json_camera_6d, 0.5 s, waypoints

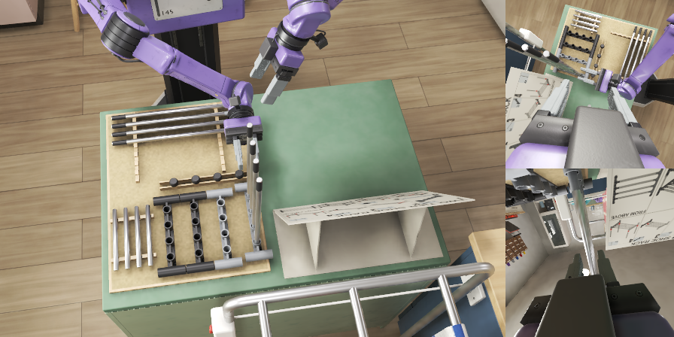R -11 -15 1366, 14 87 -47, 99 -12 8, 30. L 23 -183 1205, -42 65 64, -28 -76 58, 74. Base. Camera 1357, 1 -47 -88
{"right": {"position": [-0.011, -0.015, 1.366], "rotation": [-0.011, 0.473, 0.881, 0.990, -0.121, 0.078], "gripper": 0.030}, "left": {"position": [0.023, -0.183, 1.205], "rotation": [-0.861, -0.063, -0.504, -0.285, -0.761, 0.583], "gripper": 0.074}, "base": [0.000, 0.000, 0.000]}

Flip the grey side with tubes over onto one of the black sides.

{"right": {"position": [0.001, 0.068, 1.322], "rotation": [-0.012, 0.472, 0.882, 0.990, -0.121, 0.078], "gripper": 0.030}, "left": {"position": [0.023, -0.183, 1.205], "rotation": [-0.862, -0.064, -0.504, -0.285, -0.760, 0.584], "gripper": 0.074}, "base": [0.000, 0.000, 0.000]}
